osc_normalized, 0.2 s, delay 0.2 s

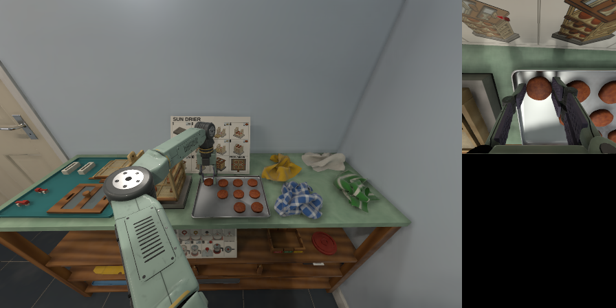R 812 96 28, -12 0 -99, -1 -100 0, 47. Base. Camera 245 -2 542, 84 -2 -55, -2 -100 0

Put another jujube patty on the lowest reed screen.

[-0.009, 0.016, 0.152, 0.000, 0.001, 0.111, 0.25, 0.000, 0.000, 0.000]
